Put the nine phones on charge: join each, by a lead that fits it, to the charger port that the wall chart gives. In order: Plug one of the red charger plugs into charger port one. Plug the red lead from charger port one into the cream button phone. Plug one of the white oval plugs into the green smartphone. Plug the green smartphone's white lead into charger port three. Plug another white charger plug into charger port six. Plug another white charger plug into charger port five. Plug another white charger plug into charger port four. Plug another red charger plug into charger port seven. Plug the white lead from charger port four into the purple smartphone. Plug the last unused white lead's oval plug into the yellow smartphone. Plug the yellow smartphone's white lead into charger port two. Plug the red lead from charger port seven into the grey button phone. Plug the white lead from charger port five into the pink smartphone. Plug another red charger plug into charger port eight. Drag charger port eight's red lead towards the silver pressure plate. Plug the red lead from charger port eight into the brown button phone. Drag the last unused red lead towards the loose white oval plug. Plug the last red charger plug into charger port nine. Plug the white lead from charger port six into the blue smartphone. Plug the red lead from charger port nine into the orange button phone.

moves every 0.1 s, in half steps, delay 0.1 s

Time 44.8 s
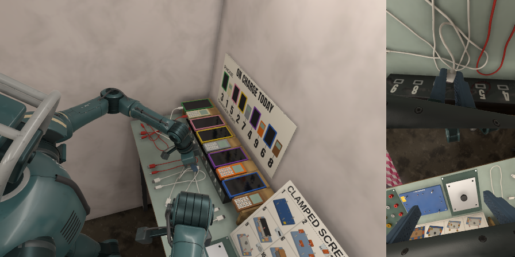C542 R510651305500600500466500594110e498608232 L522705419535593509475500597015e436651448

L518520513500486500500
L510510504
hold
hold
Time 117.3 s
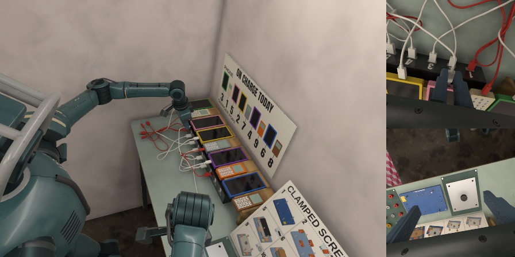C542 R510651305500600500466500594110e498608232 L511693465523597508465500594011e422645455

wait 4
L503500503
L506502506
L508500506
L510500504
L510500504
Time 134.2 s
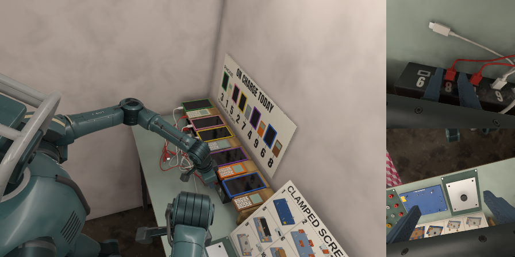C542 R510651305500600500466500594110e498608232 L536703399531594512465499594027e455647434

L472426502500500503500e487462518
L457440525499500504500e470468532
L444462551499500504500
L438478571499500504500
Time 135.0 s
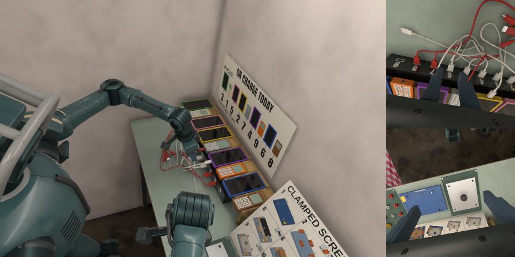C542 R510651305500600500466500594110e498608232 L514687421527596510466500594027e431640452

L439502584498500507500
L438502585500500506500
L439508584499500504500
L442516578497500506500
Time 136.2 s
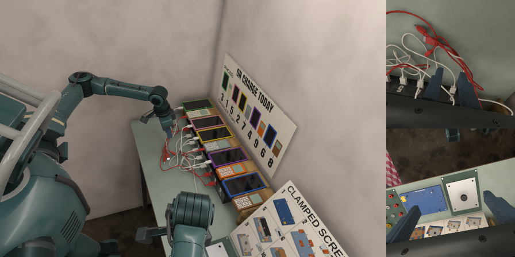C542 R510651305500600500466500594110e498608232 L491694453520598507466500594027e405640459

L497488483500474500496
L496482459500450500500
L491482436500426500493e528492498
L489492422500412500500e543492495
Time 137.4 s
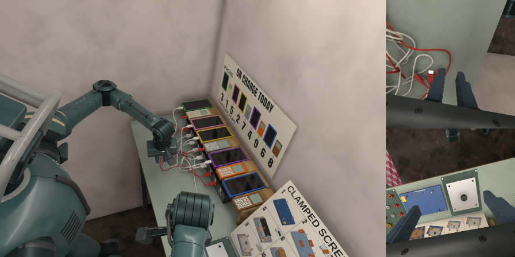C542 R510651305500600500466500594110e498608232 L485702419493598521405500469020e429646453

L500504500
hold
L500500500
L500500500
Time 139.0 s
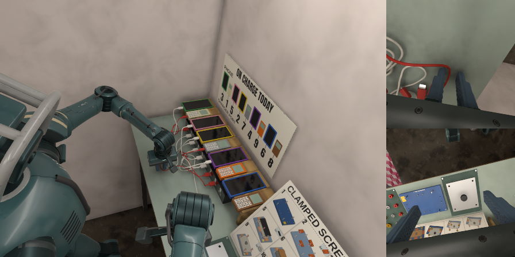C542 R510651305500600500466500594110e498608232 L485714420493598520406500465019e428651452

hold
hold
hold
hold
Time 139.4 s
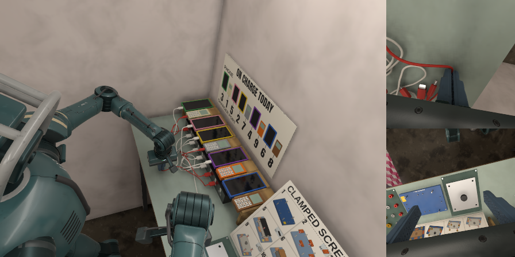C542 R510651305500600500466500594110e498608232 L485714420493598520406500465001e428651452

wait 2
L501492499
L503482497
L506466497
L507450496
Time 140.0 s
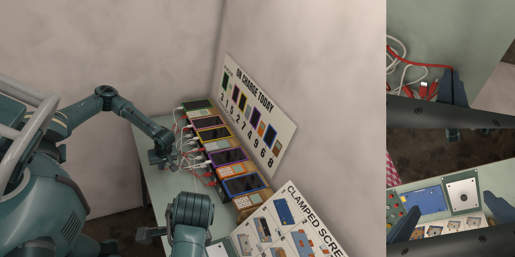C542 R510651305500600500466500594110e498608232 L486709420493598520406500465001e428649452

L509442494
L507442496e508474500
L507444496e508470500
L507444496
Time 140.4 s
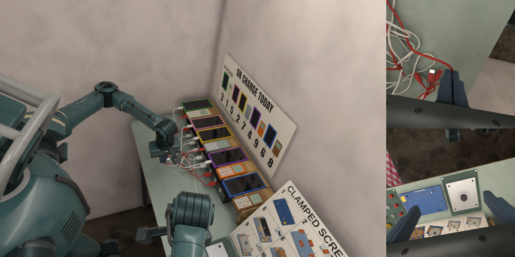C542 R510651305500600500466500594110e498608232 L488697419493598520406500465001e430644452

L509442494
L509442494e511468497
Re501502501 L509442494e510452496
L509442494e507442496
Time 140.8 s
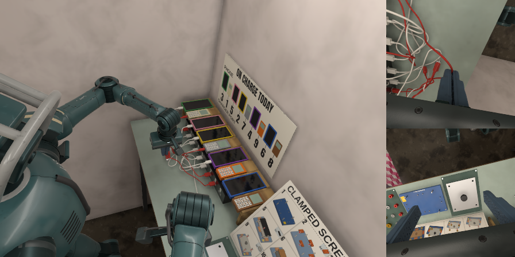C542 R510651305500600500466500594110e498609232 L489683418493598520406500465001e433636452

L507444496e509440492
L507446496e506446492
L506460497e502458493
L503476497e500472494
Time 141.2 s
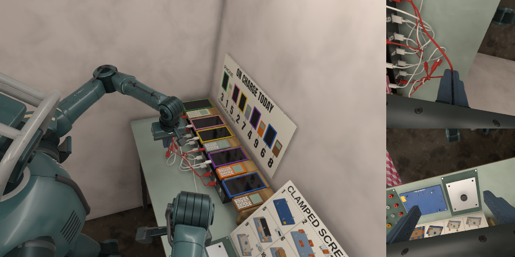C542 R510651305500600500466500594110e498609232 L491673417493598520406500465001e434624450

hold
L501496499
hold
hold
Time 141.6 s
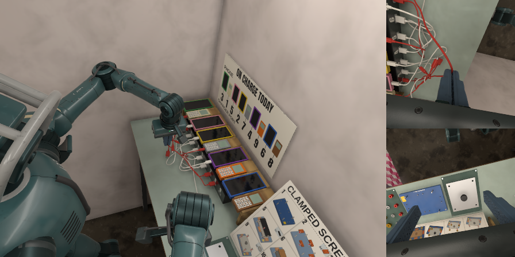C542 R510651305500600500466500594110e498609232 L491671417492598520406500465001e434623450

hold
hold
hold
hold
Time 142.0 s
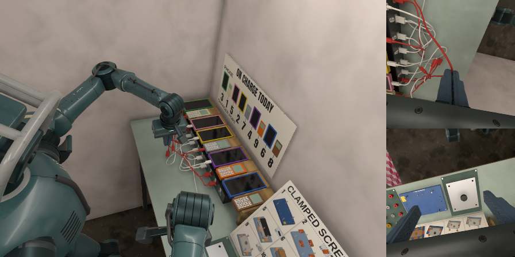C542 R510651305500600500466500594110e498609232 L491671417492598520406500465001e434623450

hold
hold
hold
hold
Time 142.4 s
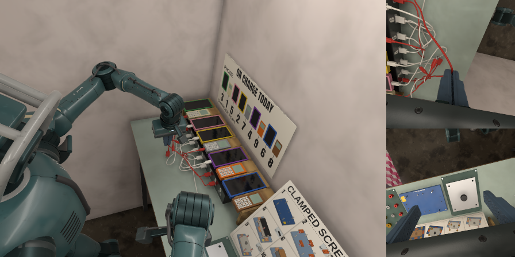C542 R510651305500600500466500594110e498609232 L491671417492598520406500465001e434623450

hold
hold
hold
L499498499
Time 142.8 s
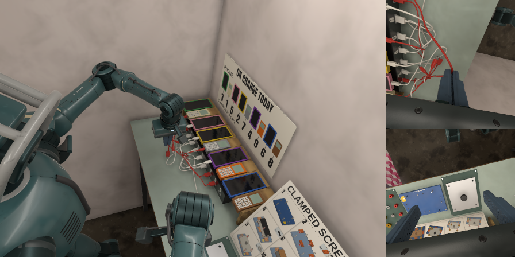C542 R510651305500600500466500594110e498609232 L491671417492598520406500465001e434623450

L499498496
L499498493
L499498490
L497496489
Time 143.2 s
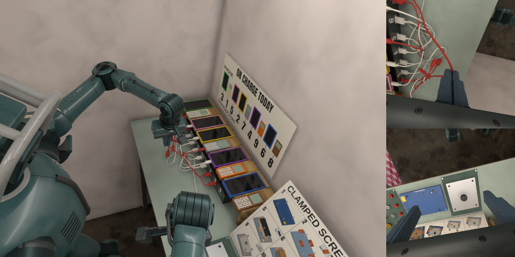C542 R510651305500600500466500594110e498609232 L491671416492598520406500465001e434623449

L496496490
L496496490
L497498489e500484497
L497498489e503482494
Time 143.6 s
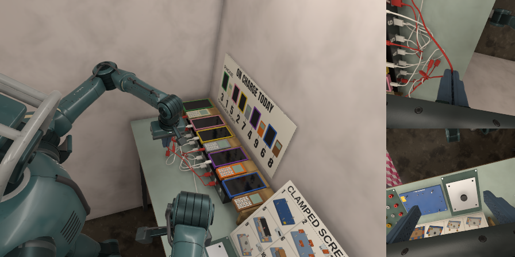C542 R510651305500600500466500594110e498609232 L490670413492598520406500465001e435621449

L497496489e501484496
L497498489
L496498490
L497498491
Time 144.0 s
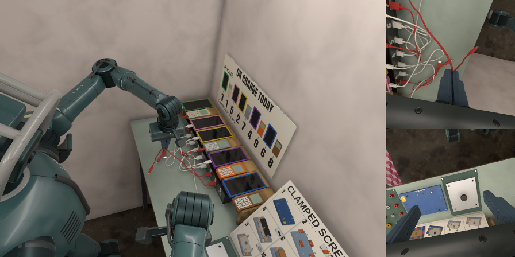C542 R510651305500600500466500594110e498608232 L489670411493598520406500465001e435619448

L497496491
L496496490
L496498490
L497498489
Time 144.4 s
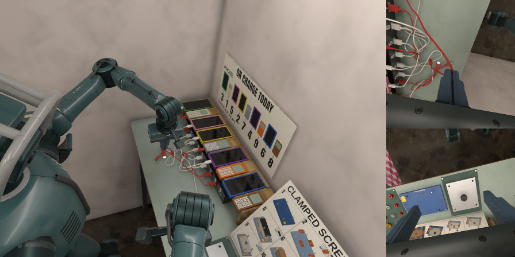C542 R510651305500600500466500594110e498608232 L489669409493598520406500465001e436619448

L499498490
L497498491
L497498491
L499498493
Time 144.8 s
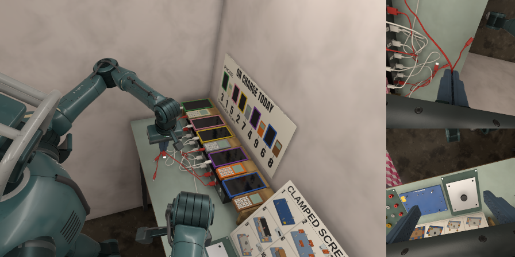C542 R510651305500600500466500594110e498608232 L488669407492598520406500465001e437618447

L499498496
hold
hold
hold
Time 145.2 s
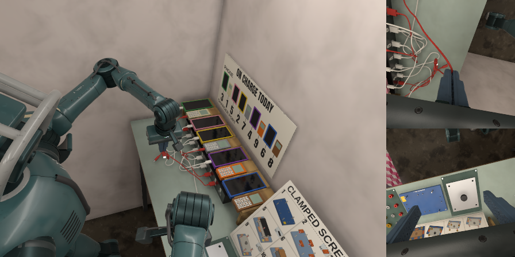C542 R510651305500600500466500594110e498608232 L488669406492598520406500465001e437618447

hold
hold
hold
hold
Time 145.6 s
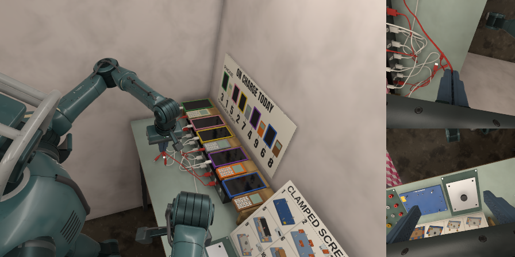C542 R510651305500600500466500594110e498608232 L488669406492598520406500465001e437618447

hold
hold
hold
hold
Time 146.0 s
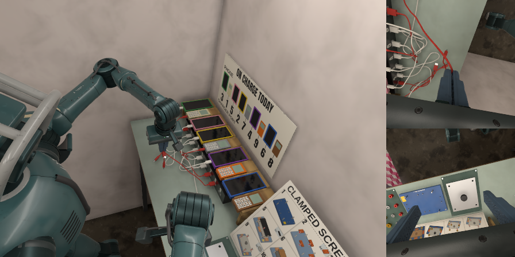C542 R510651305500600500466500594110e498608232 L488669406492598520406500465001e437618447

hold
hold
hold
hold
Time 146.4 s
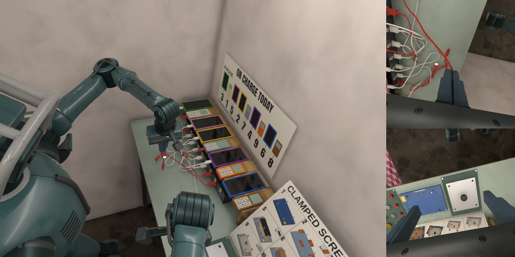C542 R510651305500600500466500594110e498608232 L488669406492598520406500465001e437618447

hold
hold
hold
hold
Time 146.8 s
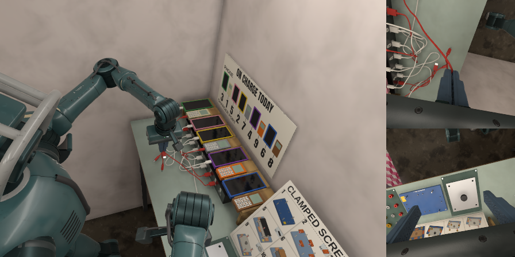C542 R510651305500600500466500594110e498608232 L488669406492598520406500465001e437618447

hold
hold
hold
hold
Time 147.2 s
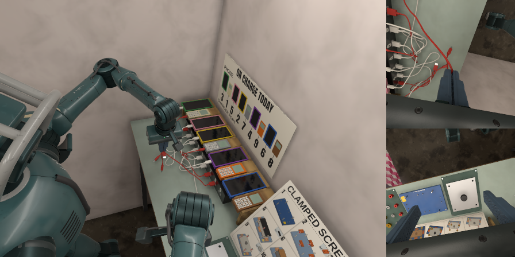C542 R510651305500600500466500594110e498608232 L488669406492598520406500465001e437618447

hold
L503504492
L507508479
L513518456497500500500
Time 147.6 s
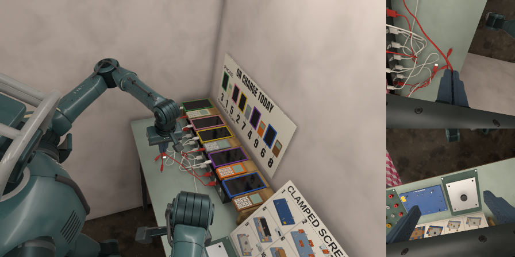C542 R510651305500600500466500594110e498608232 L489669404492598520406500465001e439618446

L519530440
L522538431497500500500
L522544431496500499500e550510463
L521548435
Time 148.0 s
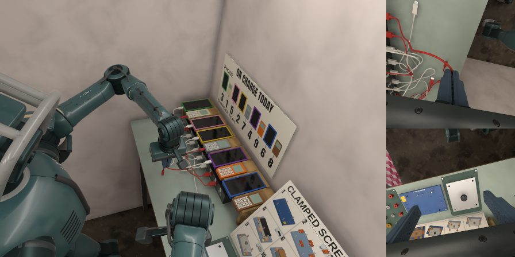C542 R510651305500600500466500594110e498609232 L493678390493598518406499465001e449620439

L521552438
L521556441497500497500
L521560444
L519560445496500499500
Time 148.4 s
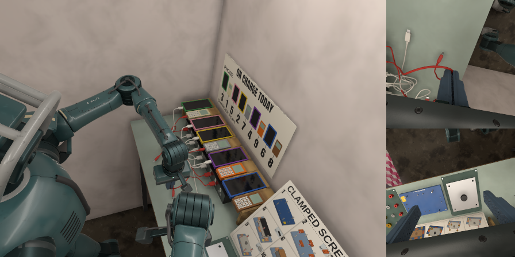C542 R510651305500600500466500594110e498609232 L498690376494598517406500465001e459626430

L519560442e536508454
L519560442496500499500e538458433
L521558444e537444420
L524554447e532468421
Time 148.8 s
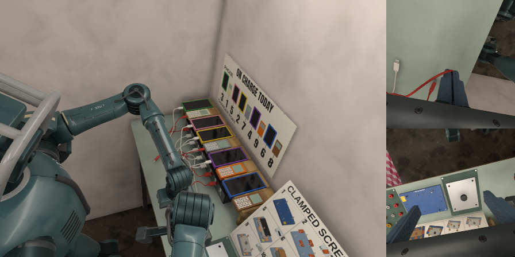C542 R510651305500600500466500594110e498608232 L501702365494599514406499465001e466624420

L522548448497500497500e528492431
L515534461e519506454
L507518476e510506473
L503508489
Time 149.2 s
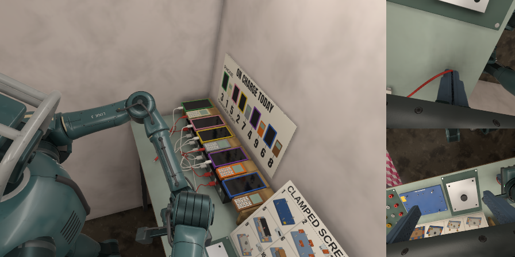C542 R510651305500600500466500594110e498608232 L505711355495599513406500465001e472621405

hold
hold
L500500500500500500520
hold
hold
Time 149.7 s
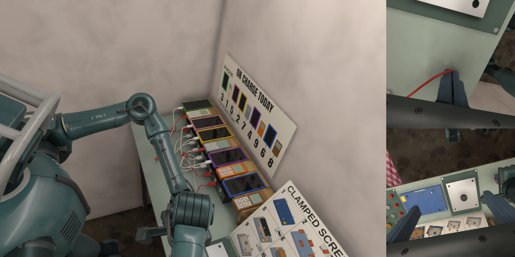C542 R510651305500600500466500594110e498609232 L505712354495599513406500465008e473622404

hold
L500498500
L499486504
L497472511504502501500
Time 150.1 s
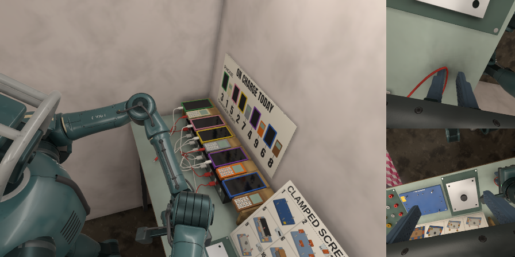C542 R510651305500600500466500594110e498609232 L505712354495599513406500465021e473622404

L492454532508504503500
L485440556511504506500
L479448579514506506500e471456539
L474468592514506506500e468464545
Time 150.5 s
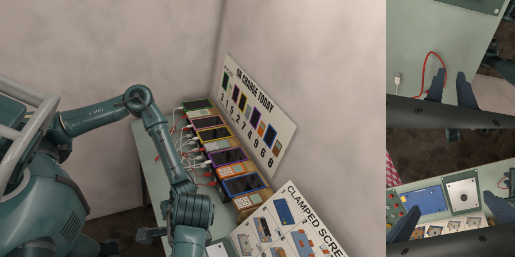C542 R510651305500600500466500594110e498609232 L504702361493598519406500467021e469616408

L474492594514506506500e470480546
L476510590514504503500e475492541
L482516562511504503500
L491514531
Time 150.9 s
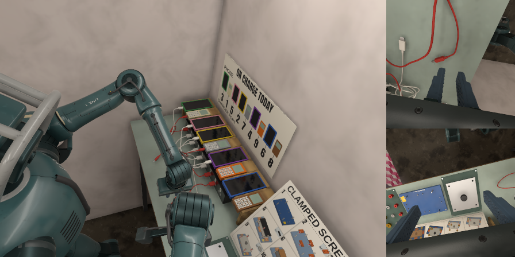C542 R510651305500600500466500594110e498609232 L498699382491595529404500471021e463610418

L497510511
L499504504501500501500
hold
hold
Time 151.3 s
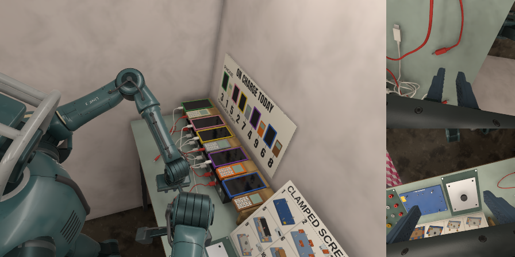C542 R510651305500600500466500594110e498608232 L497701386490594532404499472021e462611420

L504498499501512499500
L507496499501528499500
L514496497500554500500
L523498498500580500500e491490506
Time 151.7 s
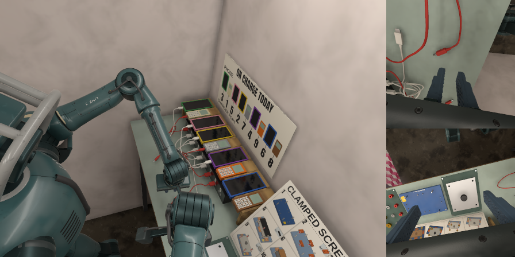C542 R510651305500600500466500594110e498608232 L498701386496594534401500488021e462610420

L526502498501590499500e489488508
L523504498501590499500e484494518
L514506497500564500500e487500518
L507506499500538500500
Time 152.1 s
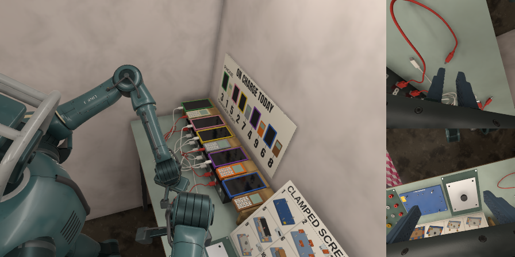C542 R510651305500600500466500594110e498609232 L503701386517594530414500551021e459609423

L504502499500518500500
hold
L500500500
hold
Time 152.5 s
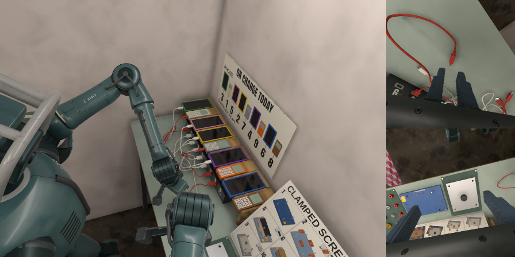C542 R510651305500600500466500594110e498609232 L504702385521594528421500561021e458609424

L500502500
L500510500
L500520500
L499538501e508538511
L500550503499500499500e510552516
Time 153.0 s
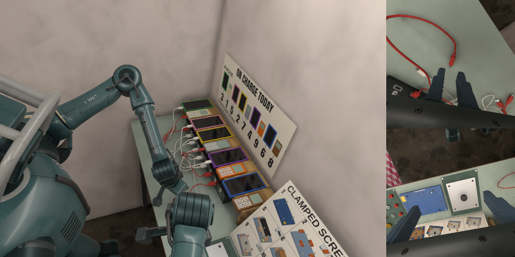C542 R510651305500600500466500594110e498609232 L504705385521594528420500561021e460613424

L500544503
L500528500
L500516497
L499510499
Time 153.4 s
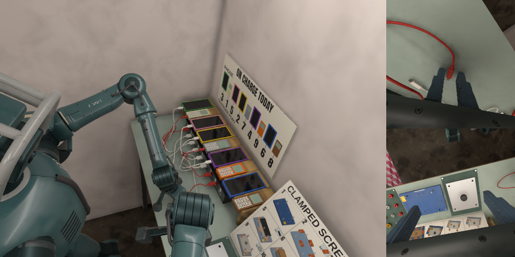C542 R510651305500600500466500594110e498609232 L504713386521594527420500561021e462619425

hold
hold
L500504500499500501479
hold
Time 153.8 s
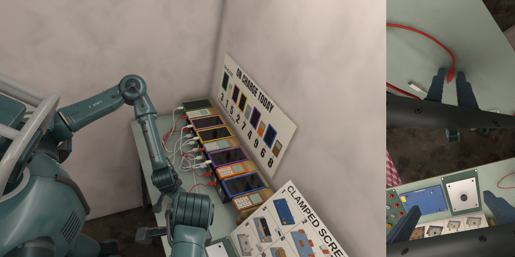C542 R510651305500600500466500594110e498609232 L504714386521594527420501561021e462620425

hold
hold
hold
hold
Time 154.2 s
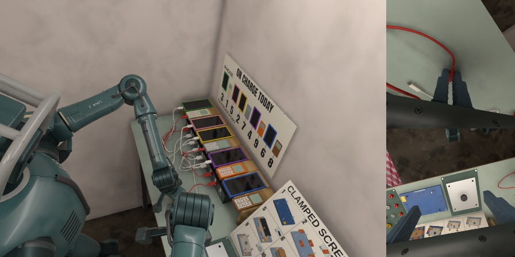C542 R510651305500600500466500594110e498609232 L504714386521594527420500560008e461620425

L500496500
L500484500
L506456497500506500500
L511432492500514500500
L527422482500522500500e486454494
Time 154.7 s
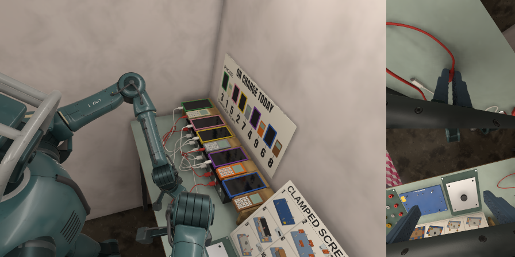C542 R510651305500600500466500594110e498609232 L504709385522594526422501562008e460617426

L546422470500526500500
L564434457500528500500
L577450450501530499500
L583468448501530499500
